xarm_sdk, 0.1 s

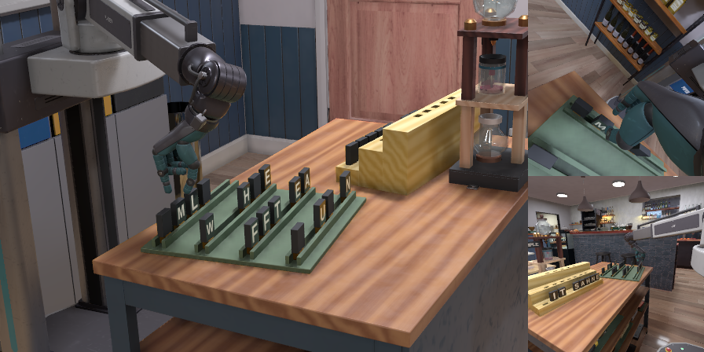R 477 -399 99, 5 0 -100, -99 -9 -5, 9, tips 15 28 121, 15 67 123, 6 36 87, -8 31 78, -18 32 70. Camera 1322 -1745 664, -42 85 -33, 90 42 -5
arm.set_servo_cartesian([477.1, -398.6, 98.6, -176.9, -0.5, -85.1])
arm.set_gripper_position(84)
arm.move_thumb(14.7, 27.6, 121.5)
arm.move_index(15.2, 67.4, 122.9)
arm.move_middle(6.4, 36.2, 86.9)
arm.move_ring(-8.3, 31.4, 77.9)
arm.move_little(-18.3, 32.4, 70.2)

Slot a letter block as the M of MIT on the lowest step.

arm.set_servo_cartesian([478.7, -398.9, 84.6, -176.9, -0.5, -85.3])
arm.set_gripper_position(36)
arm.move_thumb(14.7, 31.6, 121.5)
arm.move_index(15.2, 61.4, 121.9)
arm.move_middle(6.4, 36.0, 87.3)
arm.move_little(-17.9, 32.3, 69.8)
